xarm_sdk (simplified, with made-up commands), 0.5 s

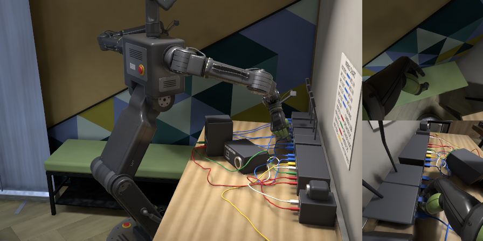R 486 -423 46, 36 -39 -85, -82 -57 -8, 1, tips 8 36 123, 16 59 125, 7 45 62, -10 43 55, -22 42 51. L 413 391 292, 29 -47 -83, -60 -77 22, 10, tips 15 -29 124, 15 -64 126, 6 -44 74, -10 -41 66, -21 -39 60. Base. Camera -899 -1624 794, 51 78 -35, 84 -55 0
right.set_servo_cartesian([486.0, -422.6, 45.9, -174.6, -31.7, -58.2])
right.set_gripper_position(8)
right.move_thumb(7.9, 36.0, 122.7)
right.move_index(15.9, 58.6, 124.7)
right.move_middle(6.6, 45.1, 62.2)
right.move_ring(-10.1, 42.9, 55.4)
right.move_little(-22.2, 42.1, 50.5)
left.set_servo_cartesian([412.9, 390.9, 292.0, 165.2, -30.3, -30.2])
left.set_gripper_position(86)
left.move_thumb(15.0, -29.1, 124.4)
left.move_index(15.3, -63.9, 125.5)
left.move_middle(6.3, -43.7, 74.3)
left.move_ring(-9.9, -40.6, 66.1)
left.move_little(-20.9, -39.4, 59.6)
base.move(0.0, 0.0, 0.0)

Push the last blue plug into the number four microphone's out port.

right.set_servo_cartesian([484.8, -424.1, 45.1, -174.5, -32.3, -56.4])
right.set_gripper_position(0)
right.move_thumb(21.9, 73.1, 102.6)
right.move_index(24.0, 20.7, 102.8)
right.move_middle(6.5, 45.0, 62.2)
right.move_ring(-10.2, 42.8, 55.1)
right.move_little(-21.7, 42.1, 50.7)
left.set_servo_cartesian([413.6, 390.3, 291.9, 165.2, -30.2, -30.2])
left.set_gripper_position(85)
left.move_thumb(15.0, -29.0, 124.4)
left.move_index(14.8, -63.9, 125.6)
left.move_middle(5.5, -43.5, 74.4)
left.move_ring(-10.0, -40.9, 66.2)
left.move_little(-20.6, -39.4, 59.7)
base.move(0.0, -0.1, 0.0)
